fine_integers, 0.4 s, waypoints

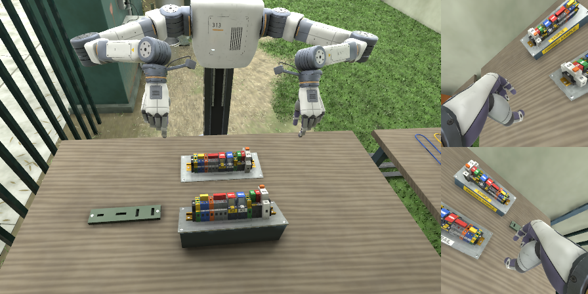R 559 -243 173, 0 0 -100, 100 -2 0, 29, tips 15 17 124, 15 77 125, 6 43 74, -10 40 66, -21 39 59. L 560 200 153, 0 0 -100, -100 0 0, 26, tips 15 -18 124, 15 -75 125, 7 -43 74, -10 -40 66, -21 -40 59. Base. Camera 1140 -158 693, -68 11 -72, 10 99 5
55929,-24318,17347,-22461,-21935,28,2863,1477,1652,12449,1473,7693,12538,647,4336,7389,-1024,4047,6593,-2150,3947,5928,55964,19958,15293,22209,-22211,38,2642,1511,-1777,12398,1521,-7492,12547,668,-4345,7401,-963,-4002,6615,-2094,-3952,5916,0,0,0

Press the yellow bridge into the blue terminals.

done
